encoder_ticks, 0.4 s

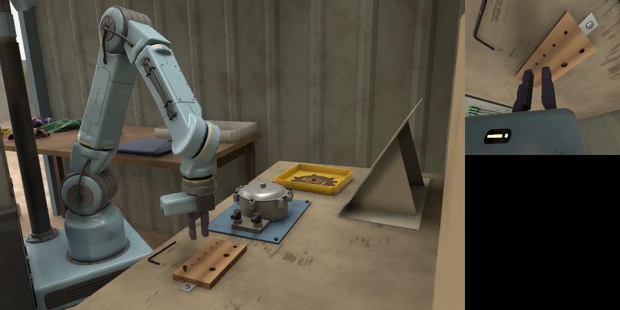R joints 35 17 -37 126 3 48 2, 209 -341 67, 0 0 -100, 99 -13 0, 15. Torso joints 389. Base. Camera -103 -985 405, 51 83 -24, 85 -53 -4
2443,2242,1624,3484,2084,2595,2071,15,389,0,0,2048

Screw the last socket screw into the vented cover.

2575,2301,1638,3466,2150,2563,1944,15,389,0,0,2048
